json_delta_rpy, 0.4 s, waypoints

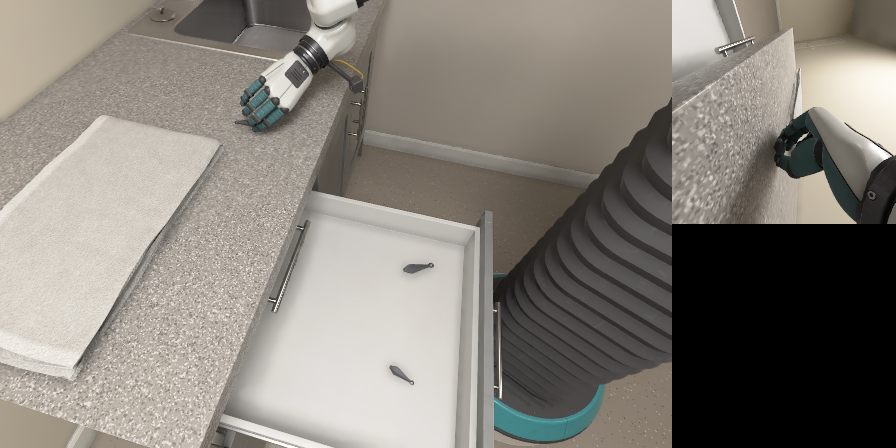R 366 -741 308, 48 -53 -70, 84 52 17, 11, tips 14 35 124, 20 64 126, 4 59 124, -12 55 122, -28 57 109. Camera 710 -259 763, -46 -36 -81, -66 75 4

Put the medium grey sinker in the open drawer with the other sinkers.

{"arm": {"position": {"x": 0.9, "y": -7.1, "z": 23.4}, "rotation": {"roll": 0.8, "pitch": -0.3, "yaw": 3.8}, "grip": 0.01, "thumb": {"thumb_x": 0.9, "thumb_y": 9.7, "thumb_z": -2.7}, "index": {"index_x": 0.2, "index_y": -12.4, "index_z": -3.4}, "middle": {"middle_x": 0.1, "middle_y": -3.3, "middle_z": -1.3}, "ring": {"ring_x": 0.0, "ring_y": -0.1, "ring_z": 0.0}, "little": {"little_x": 0.0, "little_y": -0.1, "little_z": 0.0}}}
